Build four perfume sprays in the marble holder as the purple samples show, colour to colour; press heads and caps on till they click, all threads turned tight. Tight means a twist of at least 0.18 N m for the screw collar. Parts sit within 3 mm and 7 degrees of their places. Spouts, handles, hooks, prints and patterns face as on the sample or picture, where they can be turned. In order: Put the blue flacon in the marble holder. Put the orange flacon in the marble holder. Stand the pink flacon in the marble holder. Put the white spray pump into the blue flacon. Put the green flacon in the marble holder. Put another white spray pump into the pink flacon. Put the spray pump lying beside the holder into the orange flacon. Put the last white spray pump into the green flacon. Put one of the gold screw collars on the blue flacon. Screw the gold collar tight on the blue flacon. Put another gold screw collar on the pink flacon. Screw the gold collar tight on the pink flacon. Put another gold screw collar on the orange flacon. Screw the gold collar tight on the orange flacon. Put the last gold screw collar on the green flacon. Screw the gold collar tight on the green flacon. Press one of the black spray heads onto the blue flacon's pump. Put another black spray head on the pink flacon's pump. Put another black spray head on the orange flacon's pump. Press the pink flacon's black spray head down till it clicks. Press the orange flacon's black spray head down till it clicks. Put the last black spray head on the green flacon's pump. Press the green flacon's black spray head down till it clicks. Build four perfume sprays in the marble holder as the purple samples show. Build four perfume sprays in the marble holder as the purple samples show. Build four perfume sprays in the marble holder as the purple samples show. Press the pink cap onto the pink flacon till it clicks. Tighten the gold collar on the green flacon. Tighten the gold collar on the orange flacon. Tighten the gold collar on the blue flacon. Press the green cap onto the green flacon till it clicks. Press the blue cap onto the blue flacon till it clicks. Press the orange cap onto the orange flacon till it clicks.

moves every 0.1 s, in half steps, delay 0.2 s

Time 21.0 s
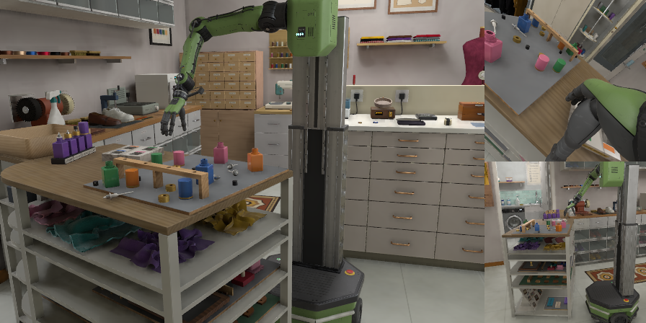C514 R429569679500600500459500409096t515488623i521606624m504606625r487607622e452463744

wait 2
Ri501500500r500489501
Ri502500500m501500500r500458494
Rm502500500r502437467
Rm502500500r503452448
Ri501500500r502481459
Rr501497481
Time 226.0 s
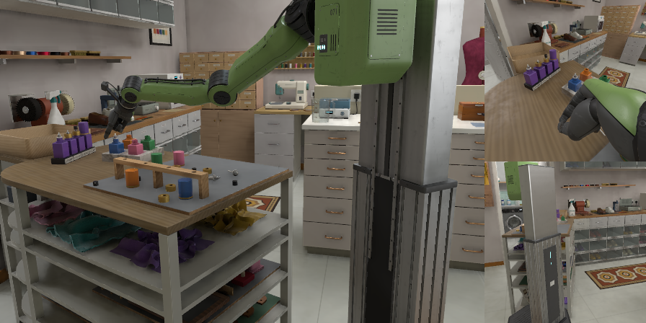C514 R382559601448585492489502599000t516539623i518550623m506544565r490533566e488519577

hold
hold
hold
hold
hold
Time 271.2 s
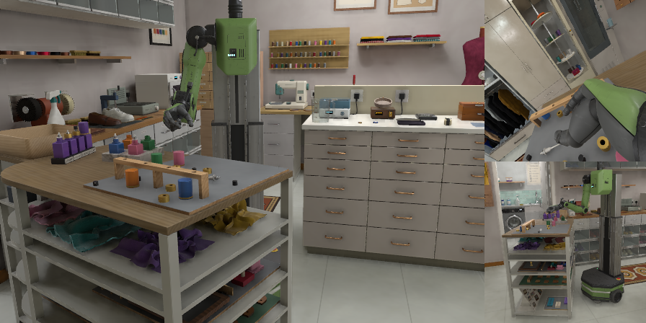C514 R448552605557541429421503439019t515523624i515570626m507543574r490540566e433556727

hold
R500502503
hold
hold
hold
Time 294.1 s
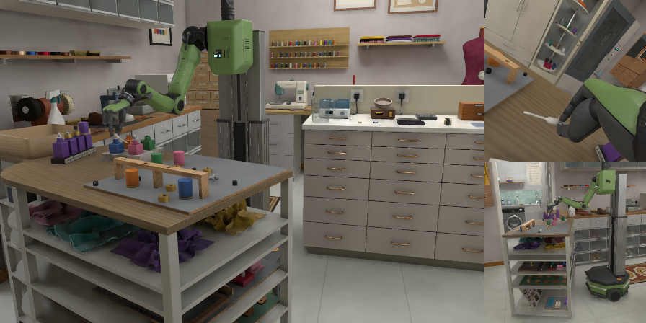C514 R375562637488596474450472418001t515534624i516555626m507543565r490538562e417546737

R481478545499484536500
R484478545501484537500
R490482546503482538500
R494482547504482537500
R497484549504484537500
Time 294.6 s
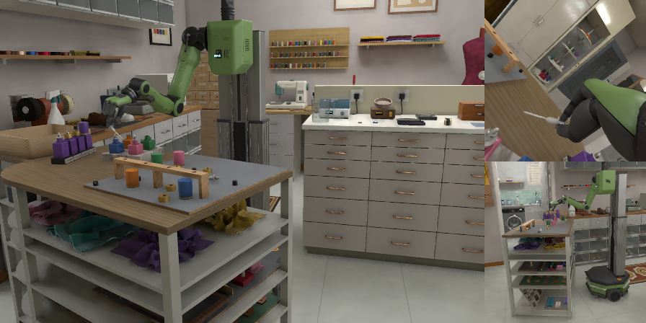C514 R370555647462587470475459412001t515534624i516555626m507543565r490538562e414550750

R500486549504484537500
R504490549506484536500
R510490548506484536500
R514490549508484537500
R516494550509482536500
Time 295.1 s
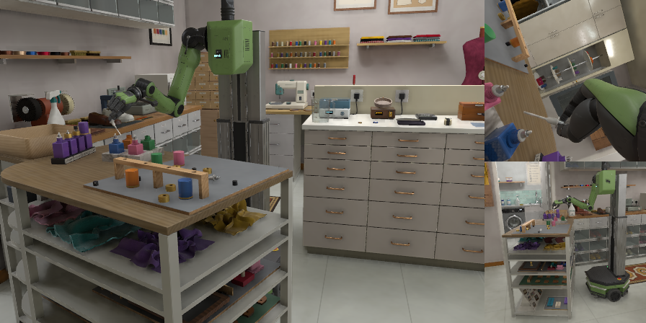C514 R369551659440573466502459409001t515534624i516555626m507543565r490538562e412552764

R521496551509482536500
R525500552510482534500
R528502551510484534500
R531506551510484531500
R531510546509484528500
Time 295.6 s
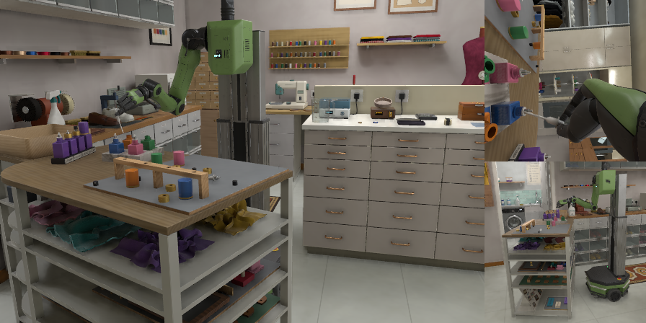C514 R372548670426555460528472408001t515534624i516555626m507543565r490538562e411551780

R531514543507486525500
R527516541507488522500
R523518540506490519500
R520516538505492513500
R515514535503494509500
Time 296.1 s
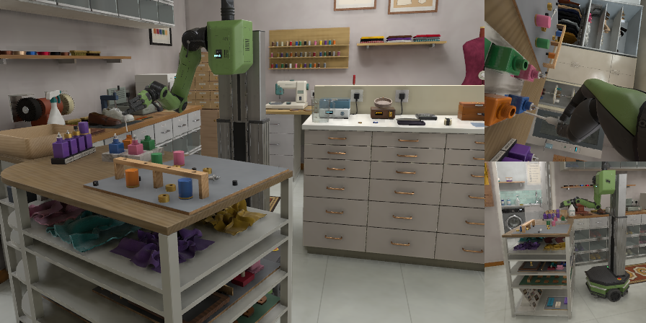C514 R378549678421540454545487412001t515534624i516555626m507543565r490538562e413550793

R509510528
R504508522500500503500
hold
hold
hold
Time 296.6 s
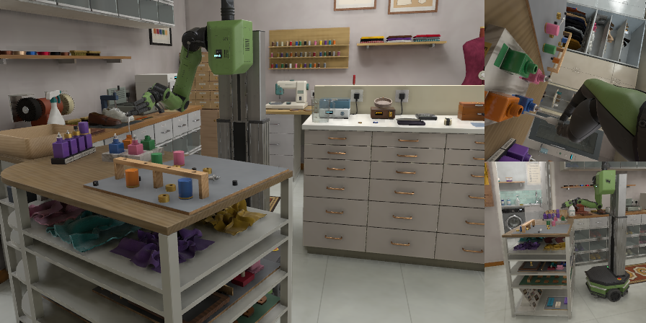C514 R380550680421537451549492413001t515534624i516555626m507543565r490538562e415549797

R501508520499500502500
R499514519
R499518519499500502500
R501516520499500502500
R501514520
R501514520
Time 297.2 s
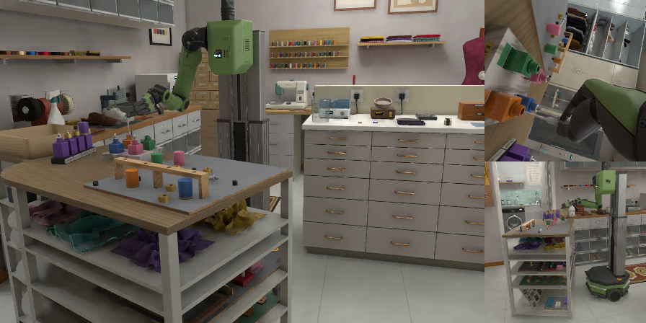C514 R380552680421536451550492414001t515534624i516555626m507543565r490538562e415549797

R501516520
R502516521
R502514521
hold
hold
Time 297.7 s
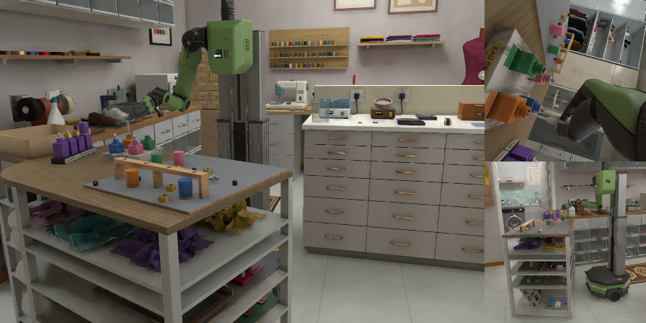C514 R380555680421536451550493414001t515534624i516555626m507543565r490538562e416550798

hold
R501510520
R501516520499500502500
R501524520
R502526518
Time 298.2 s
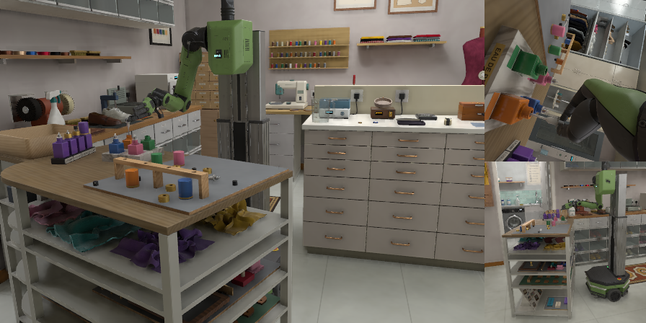C514 R380556680421536451550493414001t515534624i516555626m507543565r490538562e417550798

R502528518
R502526518
R502526518
R502524518
R501522520
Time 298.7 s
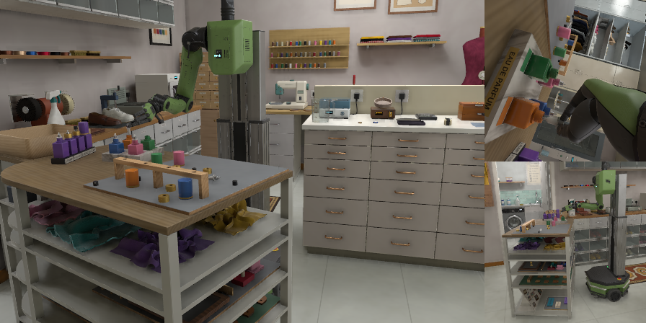C514 R380563680421536450551493414001t515534624i516555626m507543565r490538562e420551798

R502518518
R500516517
R500514517
R500510517
R502508518
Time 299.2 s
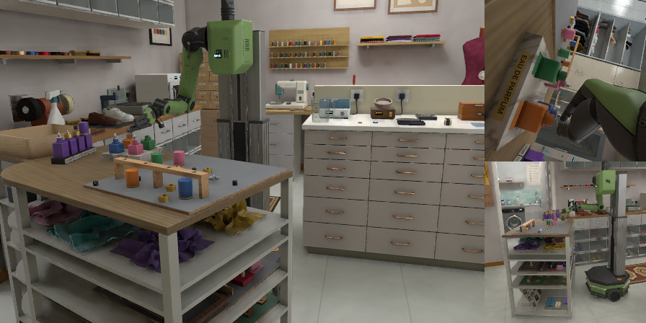C514 R380567680421536450551493414001t515534624i516555626m507543565r490538562e422551798

R502506518
hold
hold
hold
Rt501506498i501494498r500499500
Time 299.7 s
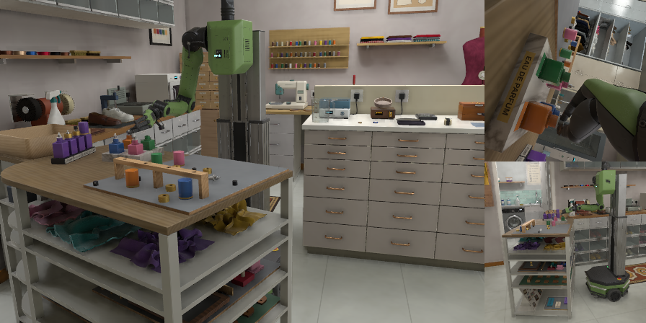C514 R380569680421535450551493414001t515534624i516555626m507543565r490538562e423551798

Rt501500500i500499500r500500499
Rt500499500i500502500r500501500
Rt500498500i500503500
Rt500496500i500503500r500500501
Rt500493500i499509500m500500502r500500501
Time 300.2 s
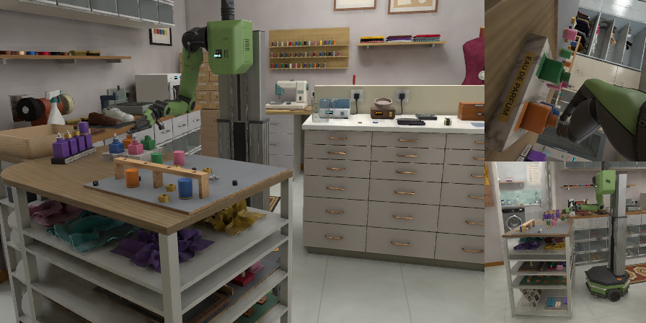C514 R380569680421536450551493414004t515532624i516557626m507543565r490538562e423551798

Rt500496500m500501504r500501502
Rt500499500m500500504r500502503
Rm500501504
Rm500500502
Rm500500502
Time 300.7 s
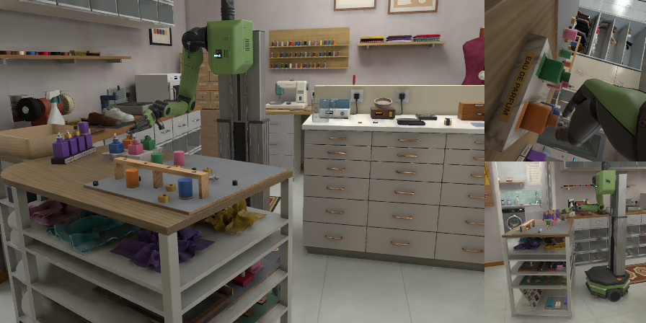C514 R380569680421536450551493414013t515527624i515566626m507544570r490539565e423551798

Ri500499499m499500502
hold
Rm500500502
hold
R500490517t500499500i499502500
R500468517
R502448518i500502500
R502438518
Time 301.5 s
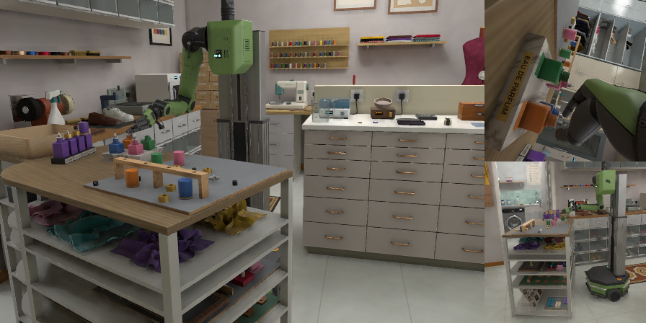C514 R380568680421536450551493414014t515527624i515567625m506544574r490540566e423551798

R501450520
R501474520
hold
hold
hold
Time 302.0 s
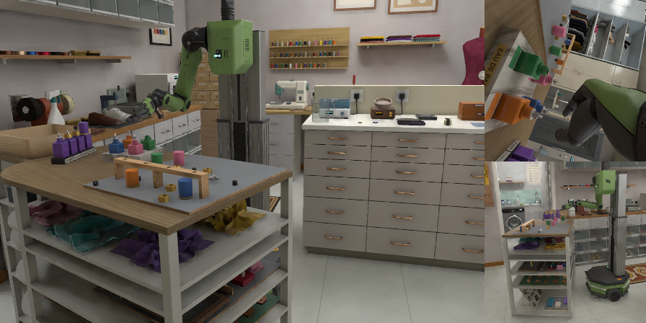C514 R380556680421536450551493414015t515526624i515568625m506544574r490540566e417550798

B500500501
B500500506
B500500514
B500500524
B500500531
B500500538
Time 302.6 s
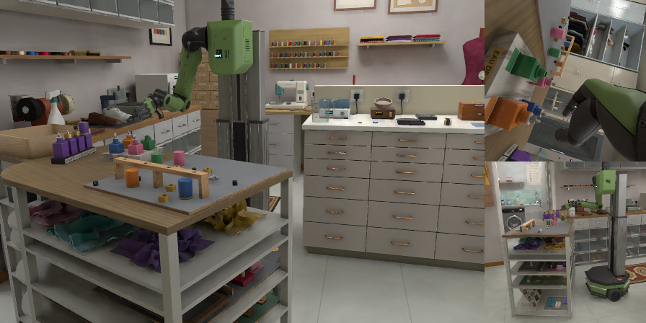C514 R382556678422536448553493415015t515526624i515568625m506544574r490540566e417550797

R502502518 B500500545
B500500552
R500502517 B500500558
B500500564
B500500570
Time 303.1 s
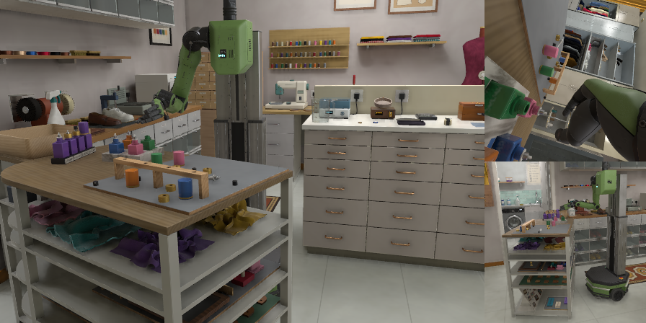C514 R398556663431536437565493425015t515526624i515568625m506544574r490540566e415550787

B500500574
B500500578
B500500582
R495504518 B500500585
B500500586
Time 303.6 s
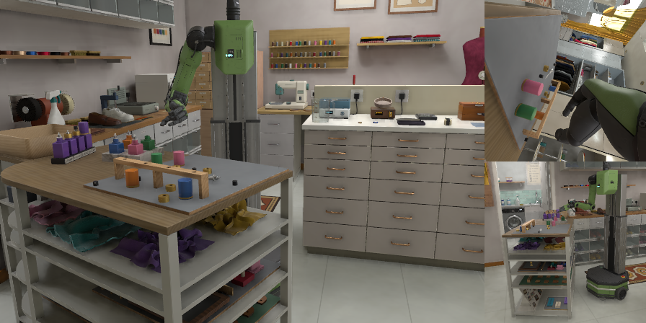C514 R430556643449536421582493444015t515526624i515568625m506544574r490540566e414550768

B499500588
B500500590
B500500590
B501500589
B500500588
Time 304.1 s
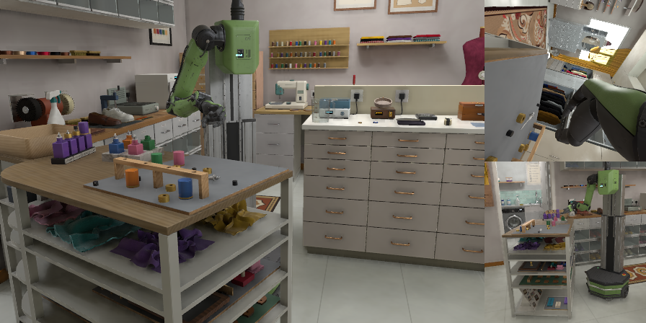C514 R473556632476535410596493472015t515526624i515568625m506544574r490540566e419550746

R487502515 B500500586
B500500583
B501500579
B500500575
R483502510 B500500571
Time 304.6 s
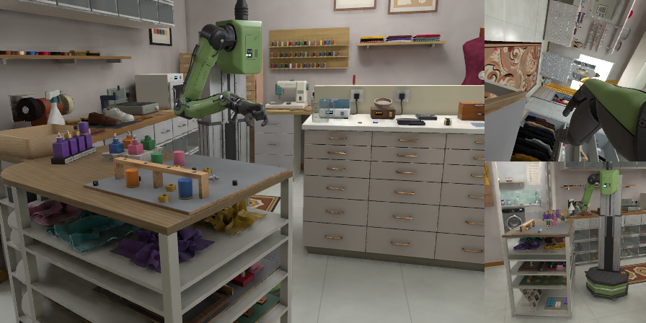C514 R516556633504535407600493502015t515526624i515568625m506544574r490540566e431550726

B500500566
B500500560
B500501553
B500501546
B500501539
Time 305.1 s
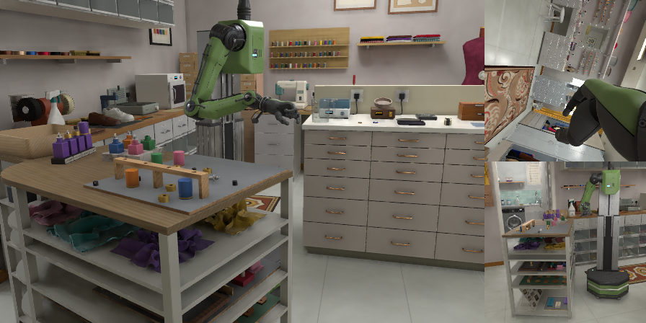C514 R548556644526536410597493525015t515526624i515568625m506544574r490540566e444550713

R479502505 B500501532
B500501525
B500501517
R479504502 B500501508
B503501499
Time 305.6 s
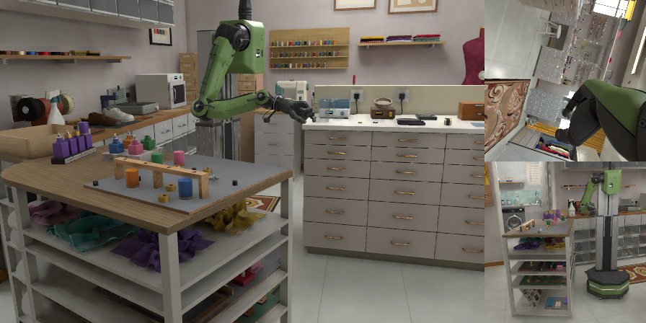C514 R563556652537536414593493537015t515526624i515568625m506544574r490540566e452550708

B512501486
B524500471
B536499453
B546498440
R482504502 B556497431
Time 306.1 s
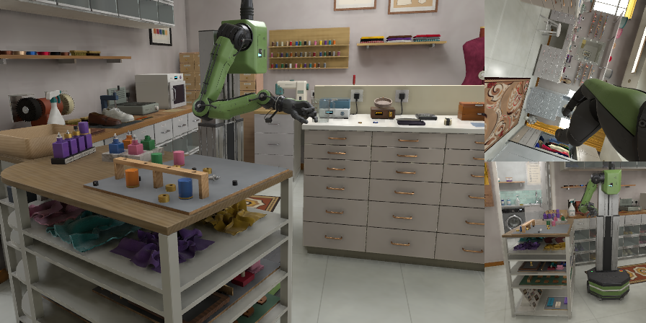C514 R564556646534535413594493534015t515526624i515568625m506544574r490540566e455550705

B563496423
B567494417
B569494415
B570494417
B568494422
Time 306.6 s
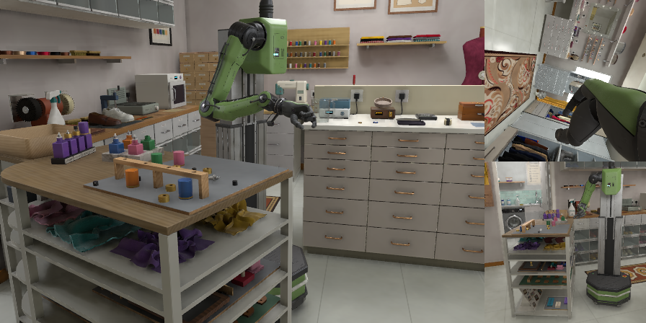C514 R555556614511536407599493509015t515526624i515568625m506544574r490540566e463549698

B562494426
B556495435
B548496448
B538497461
R498496506 B525498474
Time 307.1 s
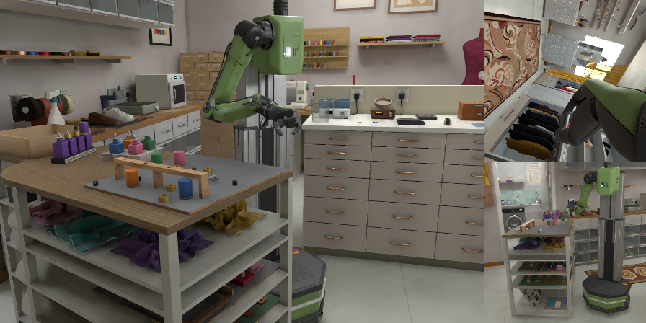C514 R535557584487535407598493483015t515526624i515568625m506544574r490540566e470549688

B512498488
hold
R503498502
hold
hold
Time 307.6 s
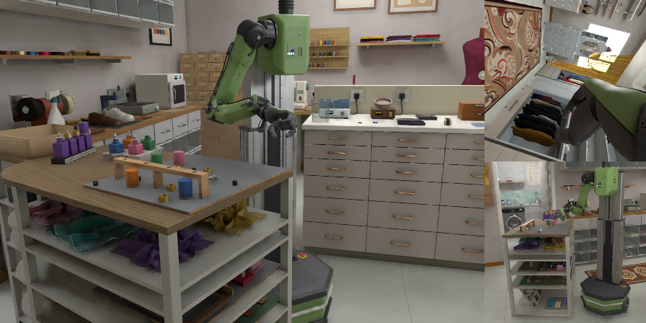C514 R530557577481535408597493477015t515526624i515568625m506544574r490540566e473550683

R495504494505504496500 B500500500
R489506488511508491500
R482510480518514488500
R478512475521518483500
R475512473523522482500
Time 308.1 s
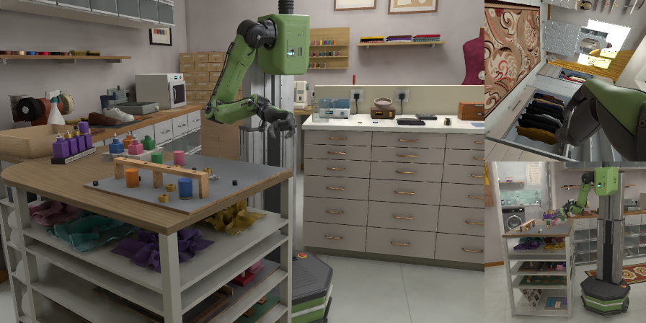C514 R529558575479541411596490473015t515526624i515568625m506544574r490540566e473549682

R471512472523524482500
R468510473523526482500
R467510474523528482500
R466510476521528483500
R464510478519530484500
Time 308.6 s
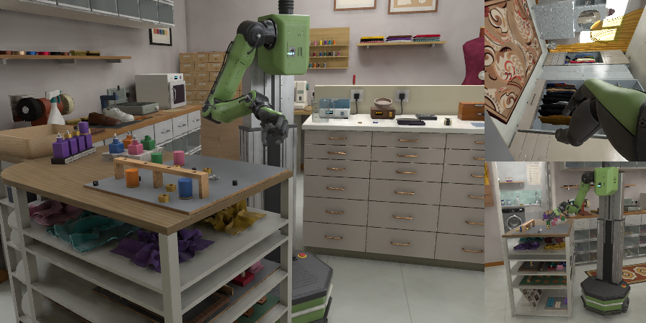C514 R521562569471561427586483451015t515526624i515568625m506544574r490540566e470548673

R462510481519530484500
R459510481516532484500
R458510483516532484500
R459508486515534486500
R459510489515534486500
